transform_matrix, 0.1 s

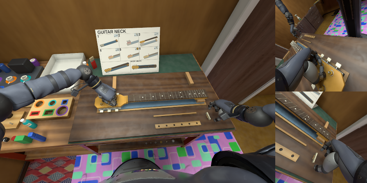R 333 -457 906, 0 0 -100, 100 -9 0, 36, tips 15 11 125, 15 82 126, 6 43 74, -10 40 66, -22 39 60. L 479 91 905, -2 -2 -100, 57 82 -3, 3, tips 18 -32 106, 19 -56 108, 6 -43 74, -10 -40 66, -22 -40 59. Base. Head -9 54. Camera 122 -12 1492, 58 -9 -81, -16 -99 0
right matrix: 0.089 0.996 0.002 0.333 0.996 -0.089 0.000 -0.457 0.000 0.002 -1.000 0.906; gripper: 0.036; thumb: 0.015 0.011 0.125; index: 0.015 0.082 0.126; middle: 0.006 0.043 0.074; ring: -0.010 0.040 0.066; little: -0.022 0.039 0.060
left matrix: -0.824 0.566 -0.015 0.479 0.566 0.824 -0.024 0.091 -0.001 -0.028 -1.000 0.905; gripper: 0.003; thumb: 0.018 -0.032 0.106; index: 0.019 -0.056 0.108; middle: 0.006 -0.043 0.074; ring: -0.010 -0.040 0.066; little: -0.022 -0.040 0.059
base: 0.000 0.000 0.000
head: -0.157 0.943

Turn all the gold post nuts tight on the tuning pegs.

right matrix: 0.088 0.996 0.001 0.334 0.996 -0.088 0.000 -0.457 0.000 0.001 -1.000 0.906; ring: -0.010 0.040 0.067; little: -0.021 0.040 0.060
left matrix: -0.796 0.605 -0.016 0.479 0.605 0.796 -0.023 0.091 -0.001 -0.028 -1.000 0.905; gripper: 0.000; thumb: 0.020 -0.053 0.094; index: 0.023 -0.038 0.093; middle: 0.006 -0.043 0.071; ring: -0.010 -0.040 0.063; little: -0.022 -0.040 0.057
